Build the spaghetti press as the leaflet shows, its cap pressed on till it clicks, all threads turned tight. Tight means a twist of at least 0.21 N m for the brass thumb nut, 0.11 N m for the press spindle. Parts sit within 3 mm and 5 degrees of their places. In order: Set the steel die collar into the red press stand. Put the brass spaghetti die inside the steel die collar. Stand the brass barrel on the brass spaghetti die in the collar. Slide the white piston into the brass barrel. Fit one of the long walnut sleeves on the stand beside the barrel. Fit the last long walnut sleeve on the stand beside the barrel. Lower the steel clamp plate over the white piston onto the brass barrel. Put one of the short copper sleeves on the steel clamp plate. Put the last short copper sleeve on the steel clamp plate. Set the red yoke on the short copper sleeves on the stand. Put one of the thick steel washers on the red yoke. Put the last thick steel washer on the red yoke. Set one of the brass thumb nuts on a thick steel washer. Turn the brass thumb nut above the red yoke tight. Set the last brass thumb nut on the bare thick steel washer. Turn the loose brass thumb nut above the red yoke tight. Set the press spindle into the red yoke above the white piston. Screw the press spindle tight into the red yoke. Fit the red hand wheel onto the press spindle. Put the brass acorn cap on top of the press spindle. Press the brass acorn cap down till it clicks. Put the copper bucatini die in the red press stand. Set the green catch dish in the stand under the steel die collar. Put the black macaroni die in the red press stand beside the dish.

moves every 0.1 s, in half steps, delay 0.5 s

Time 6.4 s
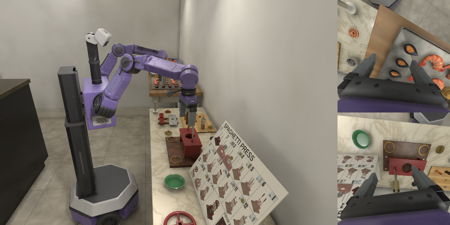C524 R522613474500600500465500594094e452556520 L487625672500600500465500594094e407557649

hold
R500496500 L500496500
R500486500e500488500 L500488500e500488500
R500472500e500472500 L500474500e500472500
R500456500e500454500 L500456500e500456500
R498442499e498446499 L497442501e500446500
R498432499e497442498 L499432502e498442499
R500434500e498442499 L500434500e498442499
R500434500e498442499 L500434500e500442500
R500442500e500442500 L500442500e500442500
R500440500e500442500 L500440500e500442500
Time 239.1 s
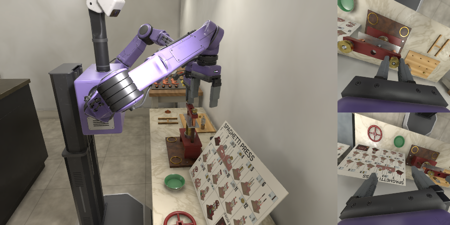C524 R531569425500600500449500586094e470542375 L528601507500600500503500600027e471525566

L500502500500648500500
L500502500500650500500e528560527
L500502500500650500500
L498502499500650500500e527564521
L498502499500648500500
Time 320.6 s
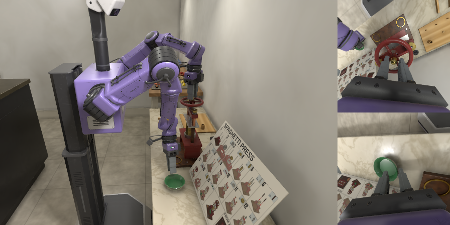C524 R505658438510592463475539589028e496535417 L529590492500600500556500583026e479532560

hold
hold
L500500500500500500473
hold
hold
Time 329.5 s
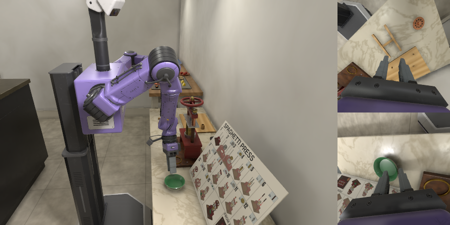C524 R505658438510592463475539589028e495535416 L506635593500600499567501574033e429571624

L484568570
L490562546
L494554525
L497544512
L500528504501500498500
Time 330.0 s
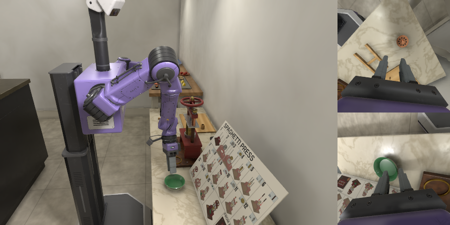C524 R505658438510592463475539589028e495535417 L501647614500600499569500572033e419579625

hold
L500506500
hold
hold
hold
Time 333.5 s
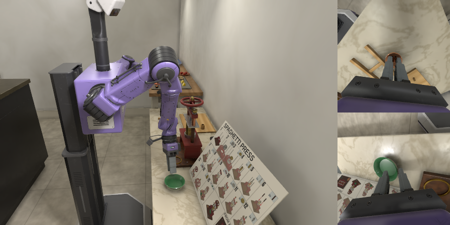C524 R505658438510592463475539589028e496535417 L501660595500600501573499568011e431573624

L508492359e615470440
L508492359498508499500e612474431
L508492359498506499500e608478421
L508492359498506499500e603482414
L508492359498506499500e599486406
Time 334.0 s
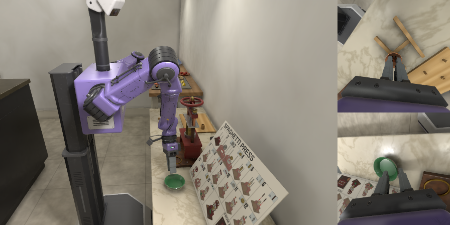C524 R505658438510592463475539589028e496535417 L502659568500600500576500565011e451566619

L509492362498506499500e590492401
L509494369498506499500
L508496382497506501500
L506506412
L504514444
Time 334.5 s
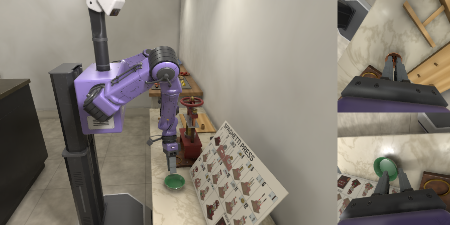C524 R505658438510592463475539589028e496535417 L504657537500600501579500561011e472561603

L503516473
L502512489
hold
hold
hold
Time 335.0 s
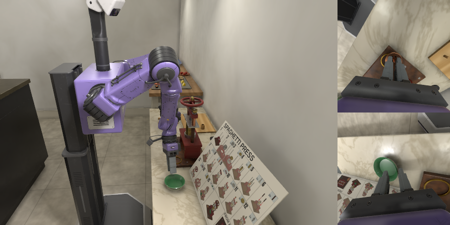C524 R505658437510592463475539589028e496535417 L505657517500600500581500558011e485561586

hold
hold
L500500500
L500502500
L500506500
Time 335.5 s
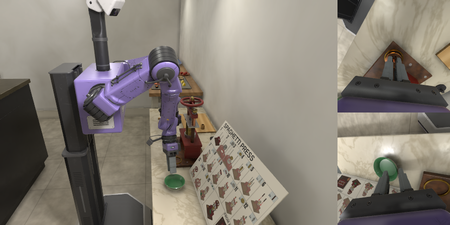C524 R505658438510592463475539589028e496535417 L506659515500600500581500558011e486562585

L499508502
L499510502
L499510502
L500512500
L500512500
Le502512501
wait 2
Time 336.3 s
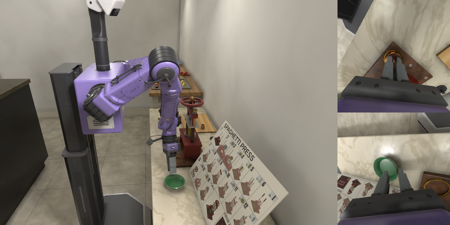C524 R505658438510592463475539589028e496535417 L506661515500600500581500558011e486563584

L500500500
hold
hold
R501514498 L498500499502500501510
R500526496 L498498499500500500506
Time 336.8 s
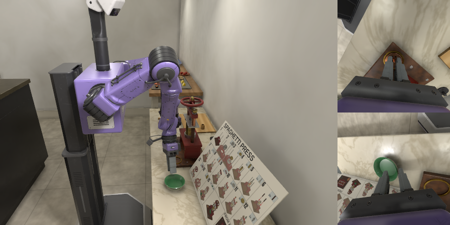C524 R505658438510592463475539589028e496535417 L506662515500600500581500558011e486564585

R500536496 L500486500
R499536497 L501470503
R500528500 L503446518
L504426538500502500510e466458540
R500508500 L507410561502500501507e449454563
R500502500500500500472 L509402576e436456573
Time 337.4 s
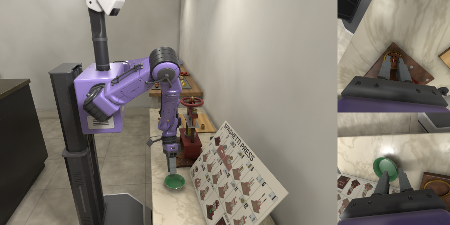C524 R505661437510592463475539589028e497537418 L505662515500600500581500558021e487564584

L511400585e427458575
L512400590500500500508e420466575
L511400592e416470570
L513400593500500500504e415476565
L511400592e417482557
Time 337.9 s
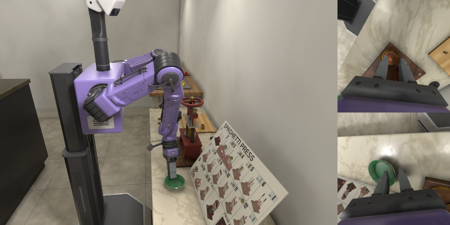C524 R505665437510592463475539589022e499539420 L506650521500600500581500558024e479556593

L512400590502500501504e422488550
L514400591
L514400591502500501504
L513404588
L511414580
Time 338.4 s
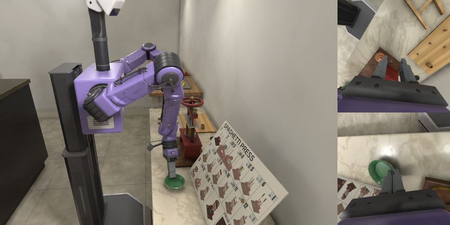C524 R505665437510592462475539589006e499540420 L509629540500600499581500558036e463551607

L509442565
L506472546
hold
L501500513
hold
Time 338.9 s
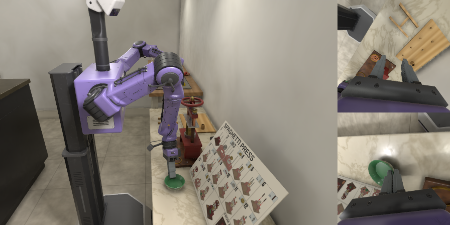C524 R505665437510592462475539589006e499540420 L511611556500600500581500558044e449549614

hold
hold
R499484502
R499466506501496498500e483476489
R494444529499480497500e474460500
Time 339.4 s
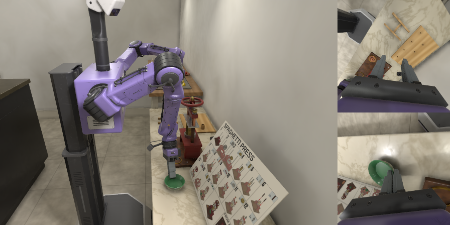C524 R505665437510592462475539589006e499539420 L512606563500600500581500558044e446550616

R488430554496458495500e468452520 L500500500
R482420581494438491500e466446543
R479418598492426490500e463446552
R477428608493420489500e468454558
R474444613494418491500e475468562
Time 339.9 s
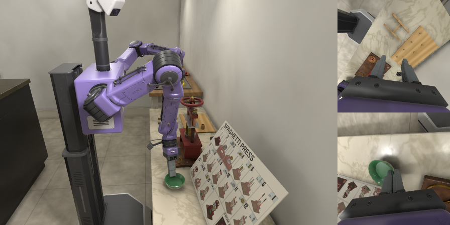C524 R505660439513592463471539588006e497536418 L512606563500600500581500558044e446549616

R475468616495418490500e488486572
R473492618494416491500e498504586
R471520621495416490500e509526602
R470540623495418490500e515544611
R469554617496424491500
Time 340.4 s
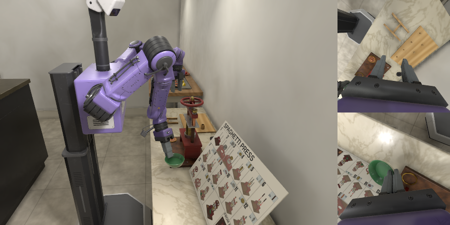C524 R501646456533589470439545565006e491527428 L512606564500600500581500558044e446549615

R472556605497432493500
R478552576498450496500
R487544546499468497500e519552540
R493532522e525546513
Re524538496
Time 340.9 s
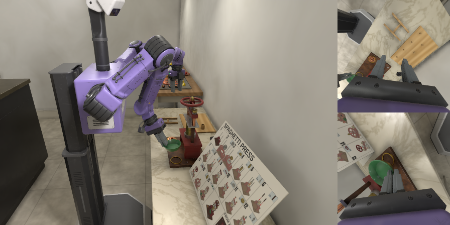C524 R496649480551585490417552521006e492531448 L512606564500600500581500558044e446549615

R501508503
hold
R500500500
hold
hold
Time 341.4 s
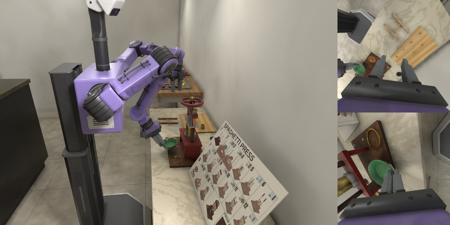C524 R493658490554584501416554501006e495541456 L512606563500600500581500558044e446549616

hold
R514502500
R531504503
R561506505e516508470
R583508507e519510462
R592510508498500499500e522514462
R590508507
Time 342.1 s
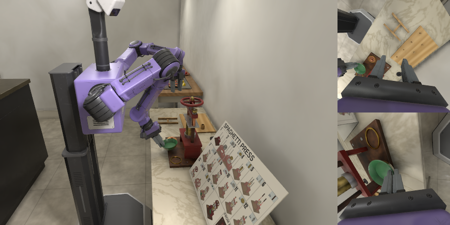C524 R493658490554584501416554501006e496542455 L512606563500600500581500558044e446550616

R583506507
R573504508
R556506504
R540506504
R522506502
